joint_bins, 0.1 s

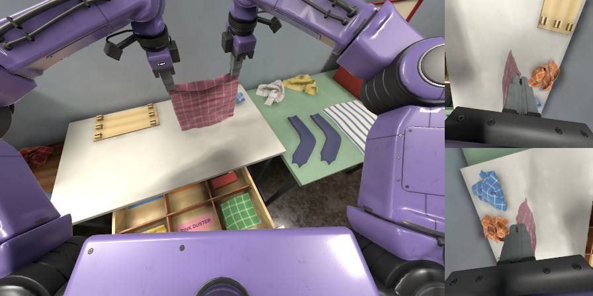R joints 122 16 77 66 -31 -110 -24, 587 -56 369, 17 5 -98, -94 -30 -18, 2. L joints 123 36 83 91 -31 -122 25, 521 145 369, 17 5 -98, 94 30 18, 2. Torso joints 689. Base. Camera 119 -2 649, 53 -2 -85, -3 -100 0

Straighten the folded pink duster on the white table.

124 120 129 115 124 132 122 5 125 130 129 124 121 129 122 0 128 128 128 128
